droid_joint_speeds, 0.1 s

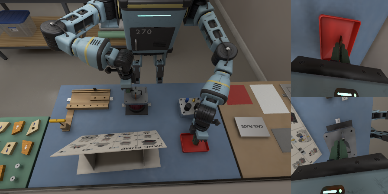R joints 115 38 -100 112 93 -82 -16, 436 -151 996, 1 0 -100, -100 2 -1, 4. L joints 97 18 -101 49 -100 55 -58, 691 197 857, 34 -2 -94, 94 -8 34, 4. Torso joints 473. Base. Camera 880 -94 1643, -52 5 -85, 6 100 2

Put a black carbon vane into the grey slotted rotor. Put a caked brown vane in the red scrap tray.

[-0.05, 0.00, -0.02, 0.00, -0.05, 0.03, 0.00, 1.00, 0.00, 0.00, 0.00, 0.00, 0.00, 0.00, 0.00, 1.00, 0.000, 0.000, 0.000, 0.00]
